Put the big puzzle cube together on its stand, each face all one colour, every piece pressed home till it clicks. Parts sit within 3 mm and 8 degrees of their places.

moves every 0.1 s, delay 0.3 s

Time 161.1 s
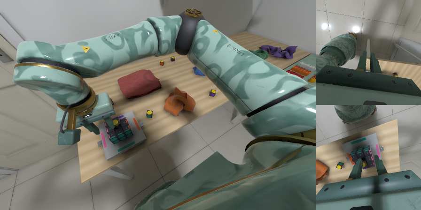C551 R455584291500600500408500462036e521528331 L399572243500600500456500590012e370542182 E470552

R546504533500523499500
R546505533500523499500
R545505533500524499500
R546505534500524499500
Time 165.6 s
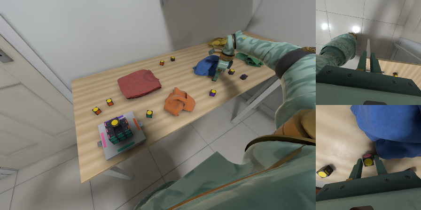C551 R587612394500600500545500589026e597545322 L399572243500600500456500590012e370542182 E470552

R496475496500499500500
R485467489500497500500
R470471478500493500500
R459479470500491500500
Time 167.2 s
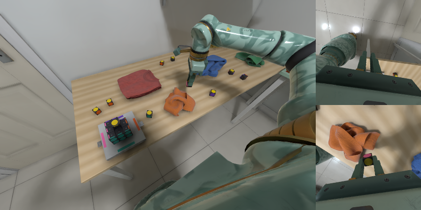C551 R529589352501600501504499600026e596538323 L399572244500600500456500590012e370542182 E470552

R452495467499490500500
R452494466499490500500
R452494466500491501500
R452494467500491501500
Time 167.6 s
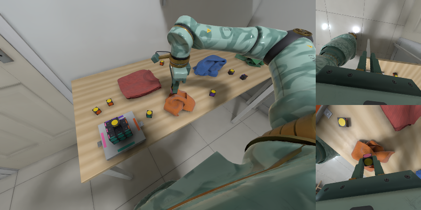C551 R507587337501600500489500599026e580536332 L399572244500600500456500590012e370542182 E470552

R452494468499490501500
R452494467499490501500
R452494467500491500500
R452494467500491500500
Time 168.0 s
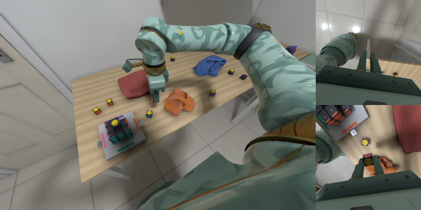C551 R486584322501600500475500597026e557535337 L399572244500600500456500590012e370542182 E470552

R452494467500490501500
R453495467500490501500
R452497467499491501500
R459502472499492501500
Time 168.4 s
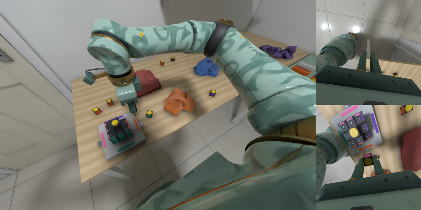C551 R465582306501600501461500592026e532533335 L399572244500600500456500590012e370542182 E470552

R474510483500494501500
R488511492500496501500
R496506498
hold
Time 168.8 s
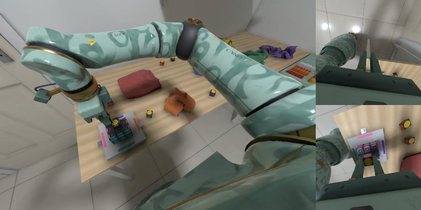C551 R449584295501600501450500587026e514532328 L399572244500600500456500590012e370542182 E470552

hold
hold
hold
R501503499
R501507499
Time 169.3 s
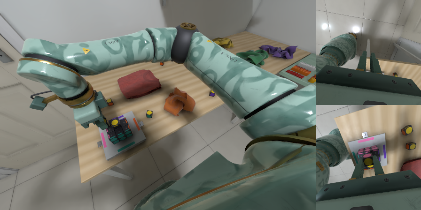C551 R448585294501600500449500586026e513533327 L399572244500600500456500590012e370542182 E470552

R501512500499500501500
R502515500
R502513500500500500500
R502508500
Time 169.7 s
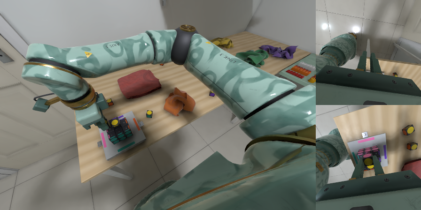C551 R448588294500600500449500586026e513536328 L399572244500600500456500590012e370542182 E470552

R501507500
R500509500
R500512500
R500515500e500514500
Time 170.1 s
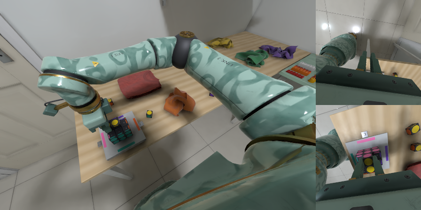C551 R448593294500600500449500586026e513538328 L399572244500600500456500590012e370542182 E470552

R500517500
hold
R500518500
R500517500
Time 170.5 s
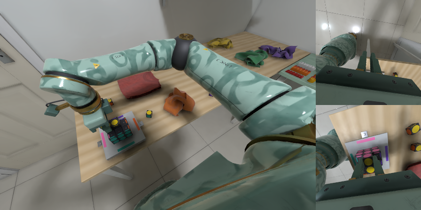C551 R448593295500600500449500586026e513540328 L399572244500600500456500590012e370542183 E470552

R500512500
R500507500
R500505500
hold
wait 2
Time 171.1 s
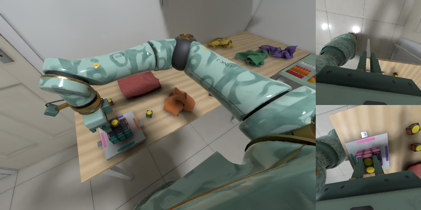C551 R448593294500600500449500586026e513539328 L399572244500600500456500590012e370542182 E470552

R500505499500500500510
hold
hold
hold
R501498500
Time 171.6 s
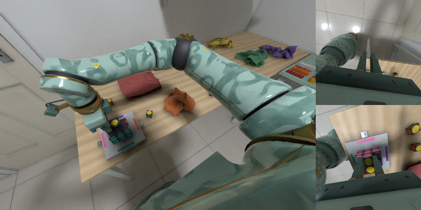C551 R448594294500600500449500586036e513540328 L399572244500600500456500590012e370542182 E470552

R501491500
R500481500
R500470500
R500464499
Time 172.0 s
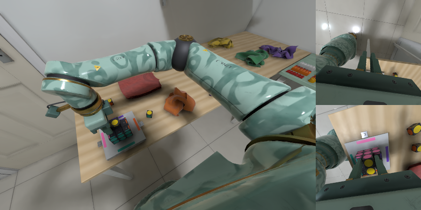C551 R448594294500600500449500586036e514539328 L399572244500600500456500590012e370542182 E470552

R501474499
R501489500
hold
hold
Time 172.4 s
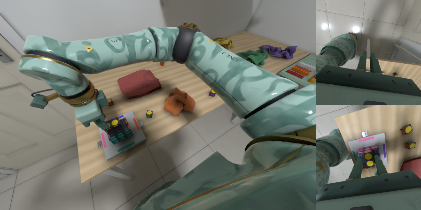C551 R448581294500600500449500586036e514531328 L399572244500600500456500590012e370542182 E470552

R500500499
hold
hold
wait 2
R501501499
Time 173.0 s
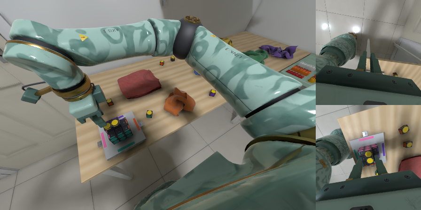C551 R448579294500600500449500586036e514530327 L399572244500600500456500590012e370542182 E470552

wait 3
B501498500
B505492500
B511484499
R501500502 B516478499
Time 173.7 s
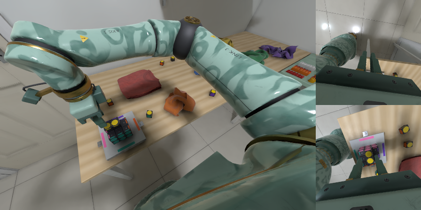C551 R448580294500600500449500586036e514530328 L399572244500600500456500590012e370542182 E470552

B517475499
B517475499
B515478499
B511484499
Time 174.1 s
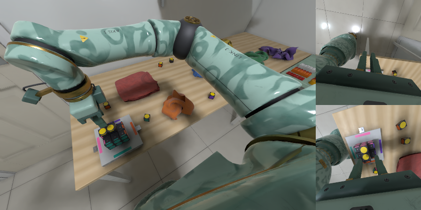C551 R448580294500600500449500586036e514530329 L399572244500600500456500590012e371542183 E470552

B505492499
hold
hold
hold
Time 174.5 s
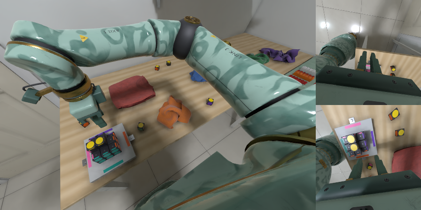C551 R448580294500600500449500586036e514530327 L399572243500600500456500590012e370542182 E470552

hold
hold
hold
R517501507500504500500
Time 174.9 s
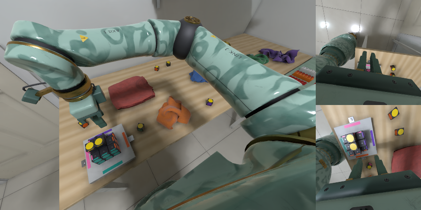C551 R448580294500600500449500586036e514530327 L399572244500600500456500590012e370542182 E470552

R534503515500509500500
R545505521500512500500
R551505523500514500500
R555505524500515500500
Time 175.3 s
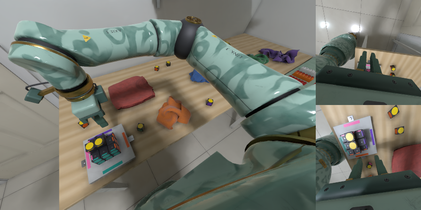C551 R454580296500600500453500588036e521531331 L399572244500600500456500590012e371542182 E470552

R556506525500515499500
R555506525500515499500
R554505524500515499500e563508498
R555505524500514499500
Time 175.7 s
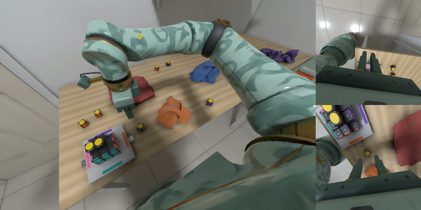C551 R475583307499600500472500596036e546534337 L399572244500600500456500590012e370542182 E470552

R555506525500514499500
R555505525500515499500
R555505524501515499500
R554505524501515499500
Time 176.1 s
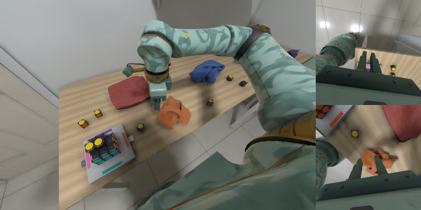C551 R499585318499600500494500600036e574537334 L399572243500600500456500590012e370542182 E470552

R554505525500515499500
R554506525500514499500
R555506525500514499500
R555505525500515500500
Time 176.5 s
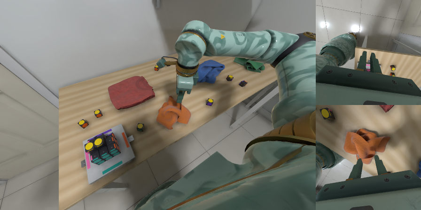C551 R522588330500600500516500599036e598538322 L399572243500600500456500590012e370542182 E470552

R555505525500515500500
R554505525501514499500
R553505525501515499500
R554505525500515499500
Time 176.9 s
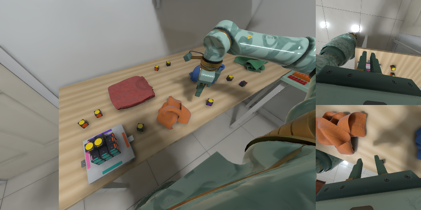C551 R546590342499600500538501593036e613539307 L399572243500600500456500590012e370542182 E470552

R554505526500514499500
R554505526501514500500
R554505525501515500500
R555505525500515499500
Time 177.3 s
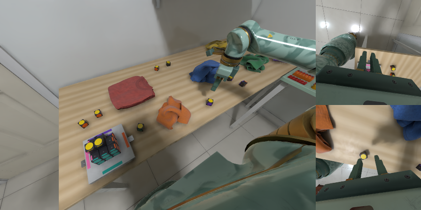C551 R570593353500600499557501582036e619538298 L399572243500600500456500590012e370542182 E470552

R555505526500515499500
R555506526501515499500
R555505526501515499500
R554506526501514500500
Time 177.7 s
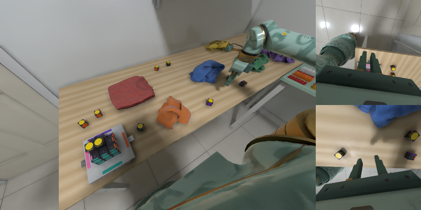C551 R593595365500600499574501568036e620538297 L399572243500600500456500590012e370542182 E470552

R551508525501513500500
R539510519501511499500
R524511512501508499500
R512507506
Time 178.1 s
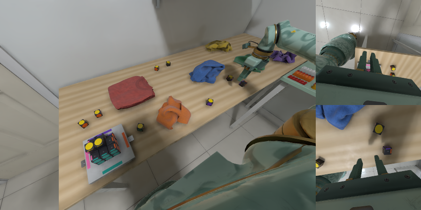C551 R617598376499600499587501550036e615539305 L399572243500600500456500590012e370542182 E470552

R504502502500501499500
hold
hold
hold
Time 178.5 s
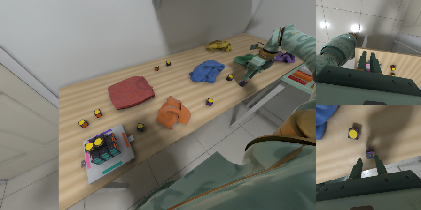C551 R626602380500600500591500541036e611541309 L399572243500600500456500590012e370542182 E470552

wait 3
R500499500
R500498500
hold
hold
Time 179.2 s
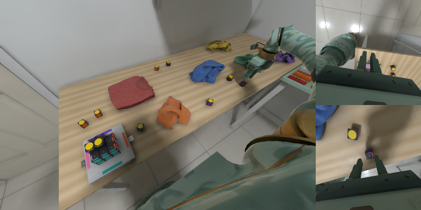C551 R626602381500600500591500541036e611541309 L399572243500600500456500590012e370542182 E470552

hold
R502509500
R504518501
R503519501500501500500
R500515500
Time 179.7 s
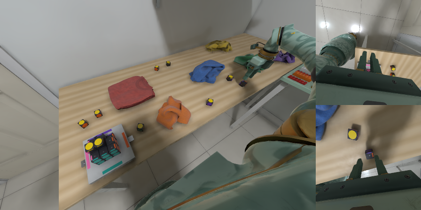C551 R626602381500600500591500541036e611541310 L399572243500600500456500590012e370542182 E470552

R499509499
R500504500
hold
hold
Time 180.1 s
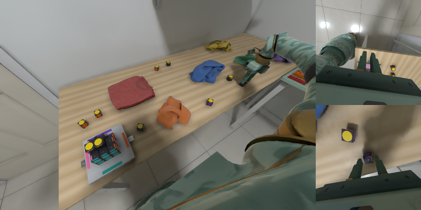C551 R627610381500600500591500541036e609543311 L399572243500600500456500590012e370542182 E470552

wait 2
R500500499
hold
R501500499
hold
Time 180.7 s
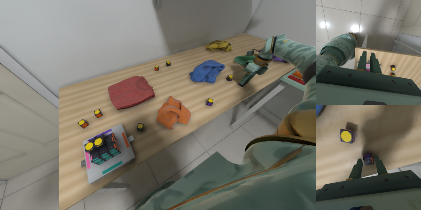C551 R627611381500600500591500541036e609543311 L399572243500600500456500590012e370542182 E470552

hold
hold
R499500500500500500464
hold
hold
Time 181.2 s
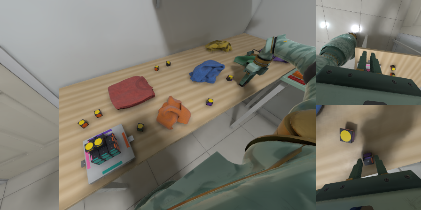C551 R627611381500600500591500541036e609543311 L399572243500600500456500590012e370542182 E470552

hold
R499490498
R495474496
R483468490
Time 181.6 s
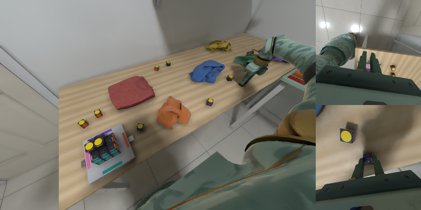C551 R627611381500600500591500541026e609543311 L399572243500600500456500590012e370542182 E470552

R465473482500499500500
R453482477
R448490474499499501500
R446494473499499501500
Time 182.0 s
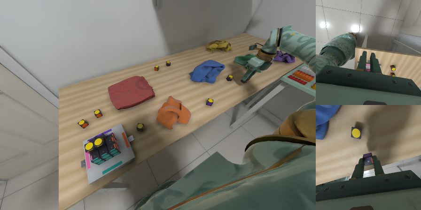C551 R616599376501600501591499541026e615539304 L399572244500600500456500590012e370542182 E470552

R446495473499499501500
R446494473499499501500
R447494473499499501500e502503498
R447495473499498501500
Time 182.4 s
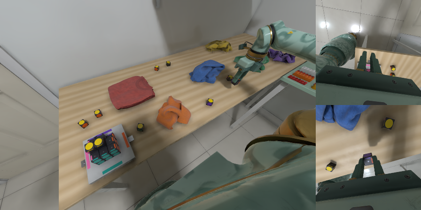C551 R596596365501600500591499542026e620536296 L399572243500600500456500590012e370542182 E470552

R446495474
R446495474499499500500
R446495474
R446495473499499501500
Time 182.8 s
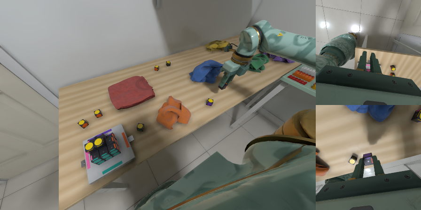C551 R572593354500600500590499544026e619537297 L399572243500600500456500590012e370542182 E470552

R446495473
R446494474500499501500
R446495474
R446495474499499500500e464505537
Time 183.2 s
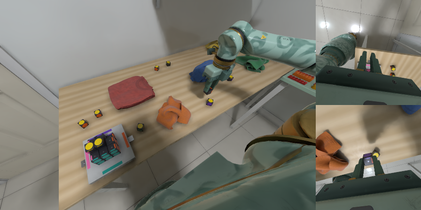C551 R549591342501600500589499545026e613539307 L399572243500600500456500590012e370542182 E470552

R446495474499498500500
R447494475
R447495475499499501500
R446495474
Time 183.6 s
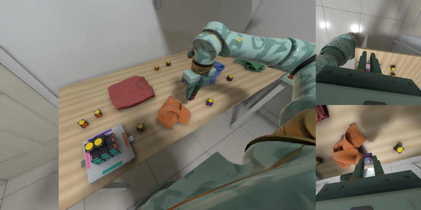C551 R525588330501600500588499547026e597541322 L399571243500600500456500590012e370542182 E470552

R447494475500499501500
R447494475500498501500
R446495474
R446495474
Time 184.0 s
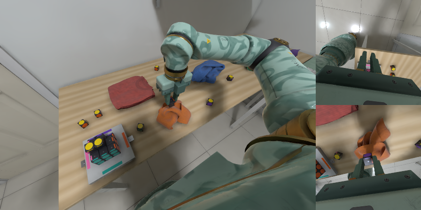C551 R502586318501600500588499548026e572543334 L399571243500600500456500590012e370542182 E470552

R446494475500499501500
R446494475
R447495475499499501500
R446498474499498501500
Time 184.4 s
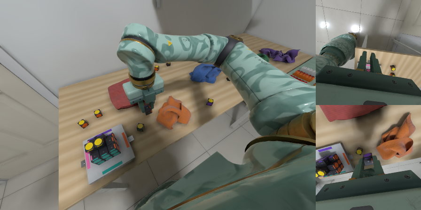C551 R478583307501600500587499550026e543543337 L399571243500600500456500590012e370542182 E470552

R448503475
R458511480
R477519490
R492518497
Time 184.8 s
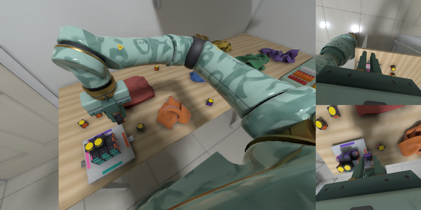C551 R455583295502600500586499551026e518541330 L399571243500600500456500590012e370542182 E470552

hold
R500502500
hold
R501500500
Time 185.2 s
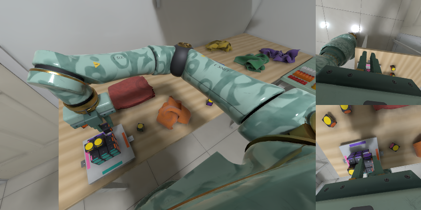C551 R449589292500600500586500551026e512545327 L399571243500600500456500590012e370542182 E470552

hold
hold
R499506496
R498512493
R498512494
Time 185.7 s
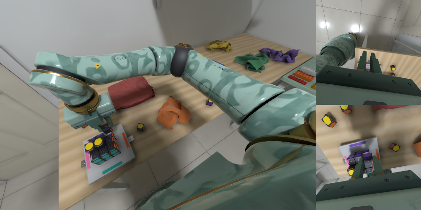C551 R449589292500600500586500551026e513545327 L399571243500600500456500590012e370542182 E470552

R499510495
R500508497
R500506498
hold
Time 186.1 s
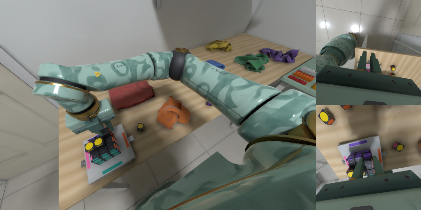C551 R448595290501600500586500551026e511548326 L399571243500600500456500590012e370542182 E470552

hold
hold
R500500499500499500510
hold
